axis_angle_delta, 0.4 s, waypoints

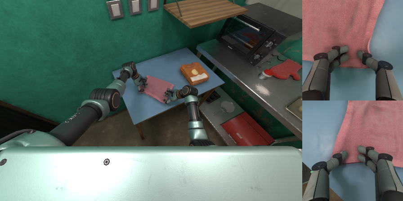R 542 -112 25, 33 49 -81, 93 -31 19, 21, tips 0 -20 145, 12 18 147, -12 18 147. L 635 58 24, 0 -36 -93, -94 31 -12, 18, tips 0 18 145, 12 -17 147, -12 -17 146. Base. Head 0 60. Camera 120 -1 715, 50 0 -87, 0 -100 0

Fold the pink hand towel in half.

right position: -1.0 0.7 -0.1; rotation: 0.06 0.04 -1.00 1.2; gripper: 2.3; thumb: 0.0 -0.1 0.1; index: 0.0 0.0 0.0; middle: 0.0 0.0 0.0
left position: 0.0 0.0 -0.1; rotation: 0.31 0.12 -0.94 1.5; gripper: 1.8; thumb: 0.0 0.0 0.1; index: 0.0 -0.1 0.0; middle: 0.0 0.0 0.0
base: 0.0 0.0 0.0
head: -0.1 0.0
